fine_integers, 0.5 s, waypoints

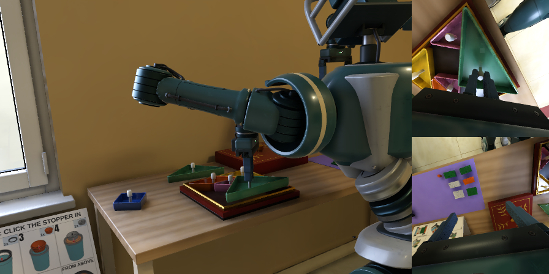R 382 -291 321, 0 0 -100, 0 100 0, 110. L 302 157 81, 0 0 -100, -68 73 0, 14. Base. Camera -519 725 404, 87 -46 -20, -48 -88 -6
38240,-29062,32055,6,-31415,-10,11000,30198,15675,8118,11495,-29190,40,1414,0,0,0

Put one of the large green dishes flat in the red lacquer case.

38237,-29070,32051,6,-31415,-11,11000,30202,15766,5509,11479,-29184,23,0,-10,8,0
